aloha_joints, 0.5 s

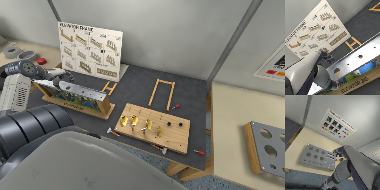R joints 117 89 -67 107 -86 103 -161, 392 -470 556, 0 0 -100, 100 0 0, 96, tips 15 -12 123, 21 106 124, 4 106 125, -13 107 122, -28 104 102. L joints -33 38 65 101 64 -75 -23, 270 666 178, 1 1 -100, -96 -27 -1, 67, tips 15 -6 124, 24 -88 125, 6 -88 125, -10 -41 66, -21 -40 59. Torso joints 855. Base. Camera 112 42 699, 51 34 -79, 56 -83 0
[-0.574, 0.655, 1.127, 1.755, 1.111, -1.317, -0.398, 0.70, 0.015, -0.006, 0.124, 0.024, -0.088, 0.125, 0.006, -0.088, 0.125, -0.010, -0.041, 0.066, -0.021, -0.040, 0.059, 2.049, 1.553, -1.176, 1.869, -1.506, 1.789, -2.818, 1.00, 0.015, -0.012, 0.123, 0.021, 0.106, 0.124, 0.004, 0.106, 0.125, -0.013, 0.107, 0.122, -0.028, 0.104, 0.102, 0.855, 0.000, 0.000, 0.000]

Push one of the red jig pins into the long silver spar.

[-0.580, 0.673, 1.151, 1.770, 1.122, -1.346, -0.379, 0.69, 0.015, -0.006, 0.124, 0.024, -0.088, 0.125, 0.006, -0.087, 0.125, -0.010, -0.041, 0.065, -0.021, -0.039, 0.060, 2.049, 1.553, -1.176, 1.869, -1.506, 1.789, -2.818, 1.00, 0.015, -0.012, 0.123, 0.021, 0.106, 0.124, 0.004, 0.106, 0.125, -0.013, 0.107, 0.122, -0.028, 0.104, 0.102, 0.855, 0.000, 0.000, 0.000]
